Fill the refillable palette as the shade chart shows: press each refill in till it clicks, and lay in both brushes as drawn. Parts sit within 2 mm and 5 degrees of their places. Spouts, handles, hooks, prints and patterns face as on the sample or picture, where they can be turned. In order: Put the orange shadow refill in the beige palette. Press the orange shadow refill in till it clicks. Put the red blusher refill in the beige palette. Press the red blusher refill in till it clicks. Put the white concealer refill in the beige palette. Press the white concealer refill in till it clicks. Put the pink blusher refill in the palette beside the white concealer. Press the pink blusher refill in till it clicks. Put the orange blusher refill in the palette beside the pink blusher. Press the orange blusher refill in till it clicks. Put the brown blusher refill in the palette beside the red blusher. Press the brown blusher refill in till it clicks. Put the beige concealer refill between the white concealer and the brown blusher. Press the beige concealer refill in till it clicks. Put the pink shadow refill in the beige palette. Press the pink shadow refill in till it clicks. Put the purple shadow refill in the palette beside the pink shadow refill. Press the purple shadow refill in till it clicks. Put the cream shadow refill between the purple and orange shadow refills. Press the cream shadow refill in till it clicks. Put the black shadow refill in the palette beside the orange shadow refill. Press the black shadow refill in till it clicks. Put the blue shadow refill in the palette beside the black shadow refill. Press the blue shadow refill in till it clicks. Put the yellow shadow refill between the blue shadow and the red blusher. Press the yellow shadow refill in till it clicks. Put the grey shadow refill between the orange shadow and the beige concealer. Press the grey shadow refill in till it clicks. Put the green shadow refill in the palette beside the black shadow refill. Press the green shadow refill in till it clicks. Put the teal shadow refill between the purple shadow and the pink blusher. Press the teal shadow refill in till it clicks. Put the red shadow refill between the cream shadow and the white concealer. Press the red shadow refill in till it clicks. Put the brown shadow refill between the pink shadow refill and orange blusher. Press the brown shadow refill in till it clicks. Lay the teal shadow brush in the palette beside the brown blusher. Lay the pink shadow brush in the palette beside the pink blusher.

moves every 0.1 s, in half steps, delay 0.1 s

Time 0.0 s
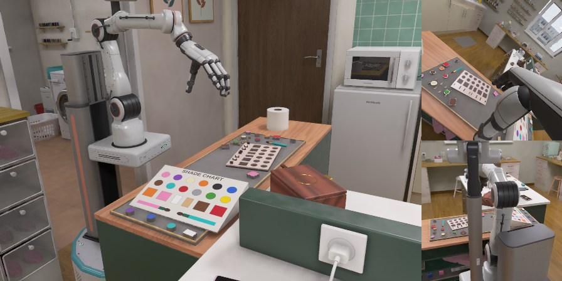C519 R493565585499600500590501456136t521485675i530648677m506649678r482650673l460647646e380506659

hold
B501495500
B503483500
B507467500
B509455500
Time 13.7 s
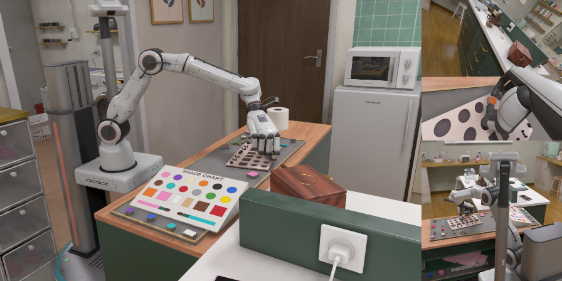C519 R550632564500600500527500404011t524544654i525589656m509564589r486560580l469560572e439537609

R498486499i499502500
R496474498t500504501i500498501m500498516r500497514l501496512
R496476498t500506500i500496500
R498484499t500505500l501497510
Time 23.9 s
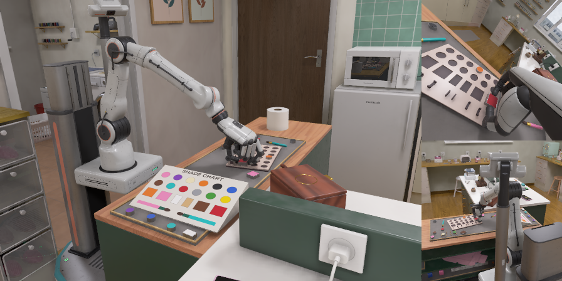C519 R525632552499600500592501461018t524539654i525593656m509564589r486561579l469559572e409524604

R499488502t500498500i499503501
R498476499t500505500i500498501m500497517r500496514l501496512
R498476499t500507500i500496500
R498482499i500495500l501498510
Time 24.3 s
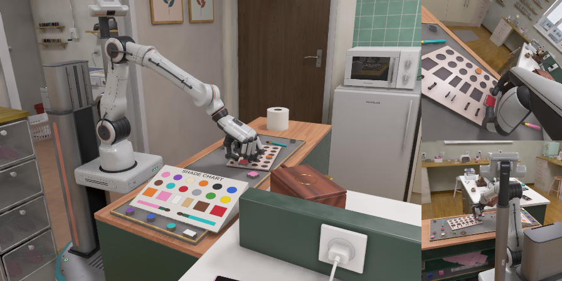C519 R525630552499600500592501461016t524540654i524594657m509561598r486558587l469556579e409524604

R500490500i500495500
R500494500i500495500r500500501
Ri501495500
R499500502t500502500i501495500
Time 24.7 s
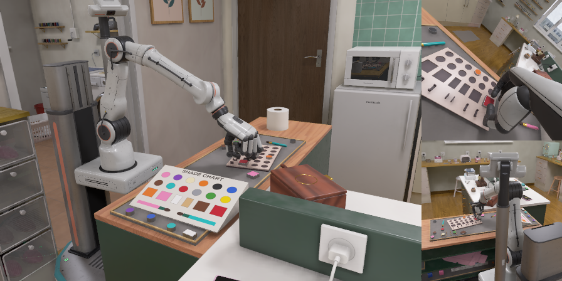C519 R525628552499600500592501461009t524545654i525588657m509561606r486557594l470556585e408523605

R499502502t500503500i501495500
R498504499t500504500i500495500
R498504499t500504500i500495500
R498506499t500504500i500495500
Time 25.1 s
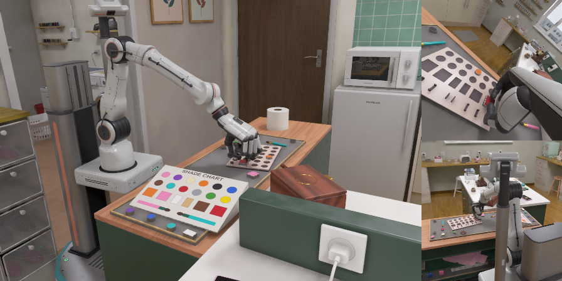C519 R525629552499600500592501461002t524548655i526582657m509561606r486557594l470556585e408523605

R497508501t500503500i501495500
R497512501t500504500i501494500
R497516501t500504500
R497520501t500504500
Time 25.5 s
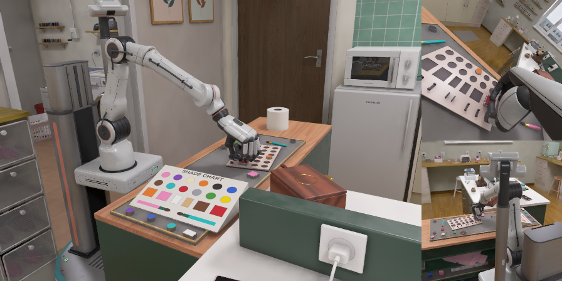C519 R525630552500600500592500461000t524552655i527576656m509561606r486557594l470556585e409524604

R495526502t500504500
R495530502t500504500
R494532504
hold
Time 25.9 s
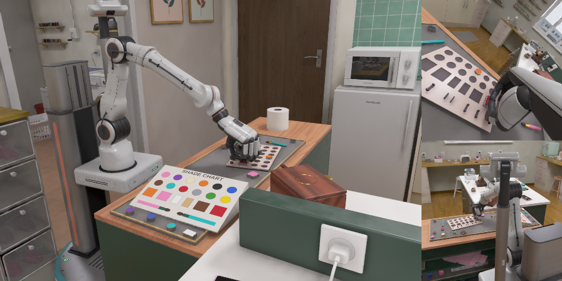C519 R526631552501600500592499461000t524555654i527574655m509561606r486557594l470556585e410524604

R494530504501500503500
hold
R494528504t500498501i499502502
R494516504t501501500i500499500m500501499r500500499l500500499
R493500501t501502500i500498500m500500497r500500497l500500498
R488480492499506502500t501499500i500502501m500500498r500500498
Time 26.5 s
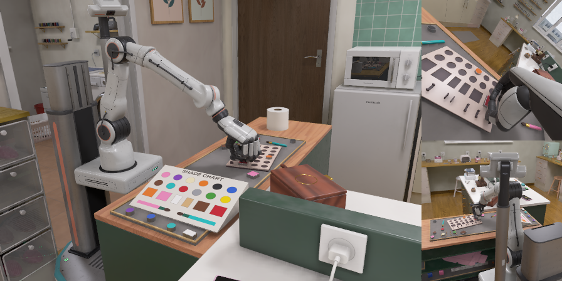C519 R525631552500600501592501461000t524556654i527574655m509562604r486557593l470556584e409524604

R486462478500512500500t500492501i498510501m499500500r500500501l501500500
R479456455500520500500t500488503i498515501m499500502l501500502
R471464435500528500500t500490501i498513501
R466470427500534500500m500500501l500500501
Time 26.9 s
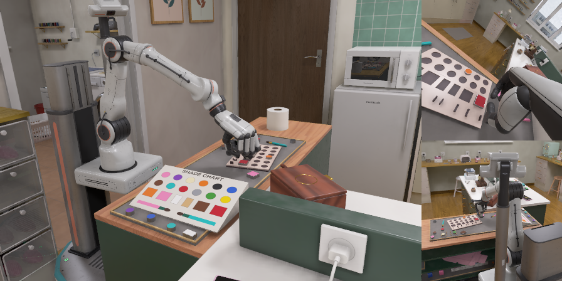C519 R522624545500600501587501450006t525547656i525586656m509562605r486557593l470556584e407523605

R464468421497536501500t500498499
R463466419497536501500
R463468419499536502500
R465470419499536502500
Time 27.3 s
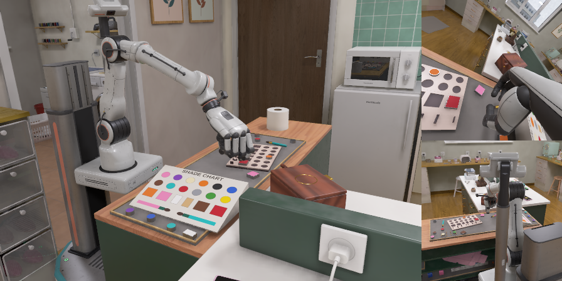C519 R514617528501600501570501429011t524543655i525590657m509562605r486557594l470555585e405523604

R465472419497538501500
R463476419497538501500
R463484419498536504500
R465490419498536504500
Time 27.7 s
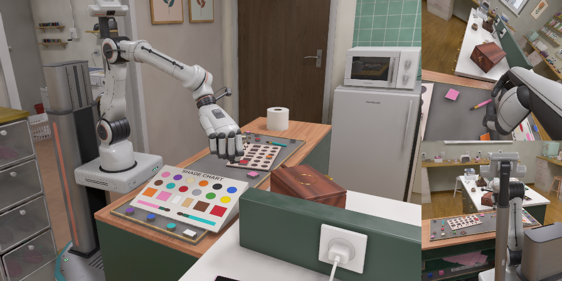C519 R507612510501600501548501412011t525543655i525590657m509562605r486557594l470555585e407524600

R465496419497538501500
R463498419497538501500
R463500419499536502500
R463500419499536502500
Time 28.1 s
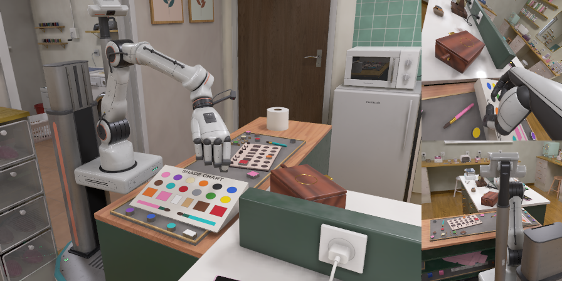C519 R500611493500600501522501402011t525543655i525590657m509562605r486557594l470555585e412526594

R464504421497538501500
R464508421497538501500
R465512419497536501500
R465518419499536502500
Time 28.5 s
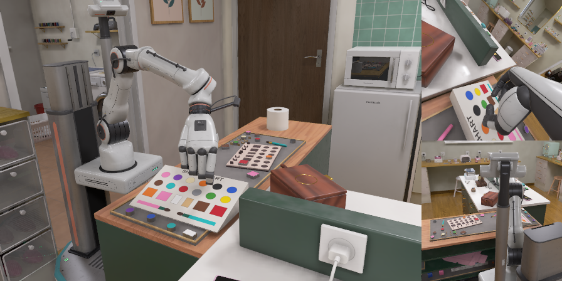C519 R492612475501600501494501400011t525543655i525590657m509562605r486557594l470555585e418532584

R464524421499538502500
R464534421497538501500
R464540421497536501500
R467548425499534502500
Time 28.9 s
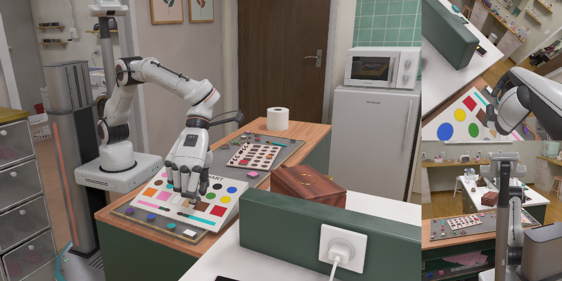C519 R484618457501600501466501406011t525543655i525590657m509562605r486557594l470555585e424541572

R469552430499532502500
R477542450497524501500
R485526471497514501500
R494508488
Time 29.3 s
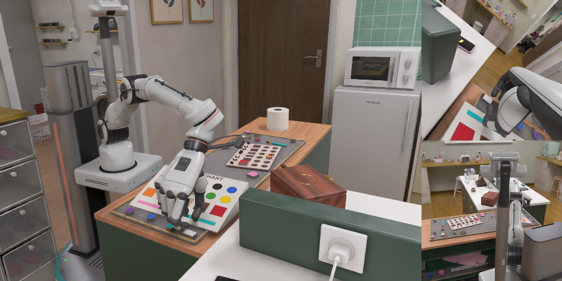C519 R479628444500600501447501415011t525543655i525590657m509562605r486557594l470555585e430556559

hold
R499496502
hold
hold
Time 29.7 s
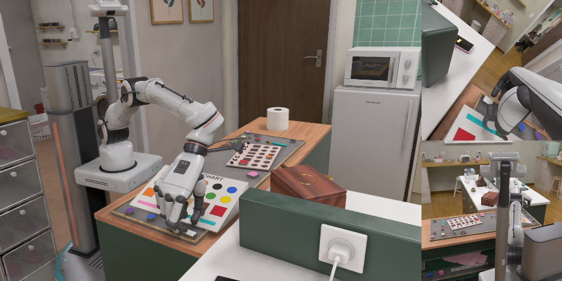C519 R478629443500600501446500416011t525543655i525590657m509562605r486557594l470555585e431558557

hold
R501498503
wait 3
R498506499500506500500
R497514496500510500500
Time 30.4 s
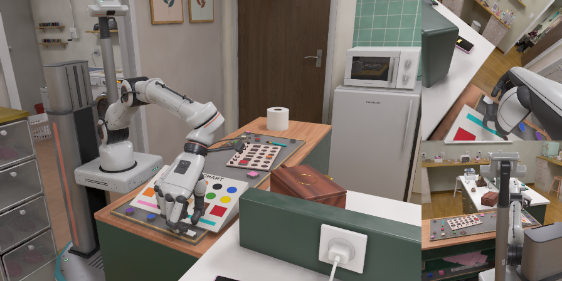C519 R478629443500600500446500416011t525543655i525590657m509562605r486557594l470555585e431558557

R498520495500512500500
R499520493500512500500
R499516497500508500500
R500510500t500504500i500497500
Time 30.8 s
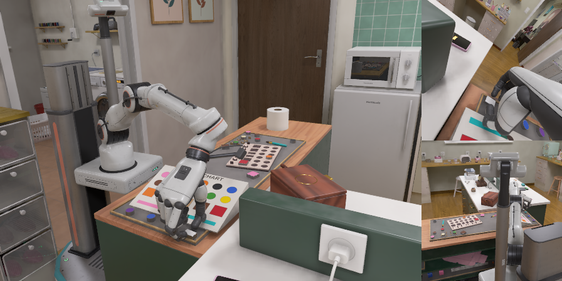C519 R478633441500600501439500420011t525543655i525590657m509562605r486557594l470555585e433563554

R499504502t500507500i499500500
R499506502t500506500i499500500
R500506504t500499500i500499500
Rt500500499i500497500m500500499r500500499l500500499
